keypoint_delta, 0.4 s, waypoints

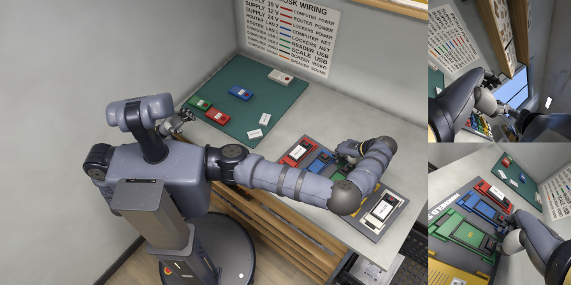R 345 1093 639, 0 100 0, -69 0 72, 15, tips 15 26 125, 15 68 126, 6 43 74, -10 40 66, -21 40 59. L -242 872 734, 71 -38 -60, -49 34 -80, 52, tips 15 -14 124, 21 -80 125, 4 -80 125, -12 -81 122, -27 -83 109. Base. Camera 1154, -12 80 58, 99 15 0

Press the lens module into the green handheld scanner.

R500516500496501503503501496t500500500i500500500m500500500r500500500l500499501 L500500500t500501500i500500500m500500500r500500500l499499501 B500500500
